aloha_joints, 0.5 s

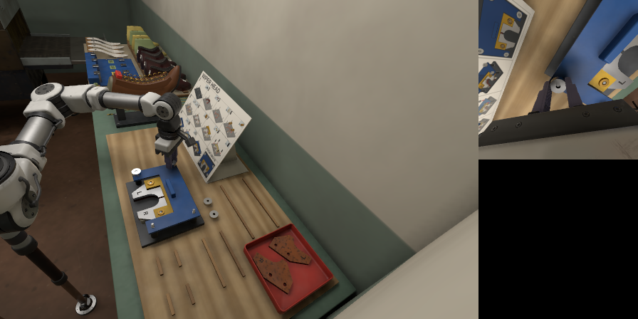R joints -83 99 77 117 76 98 3, 624 169 88, 0 0 -100, -63 -78 0, 27. Torso joints 572. Base. Camera 533 -444 649, 39 65 -65, 91 -40 15
[-1.453, 1.723, 1.339, 2.041, 1.330, 1.707, 0.055, 0.24, 0.572, 0.000, 0.000, 0.000]

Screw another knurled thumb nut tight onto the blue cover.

[-1.445, 1.722, 1.339, 2.037, 1.325, 1.711, 1.283, 0.00, 0.572, 0.000, 0.000, 0.000]
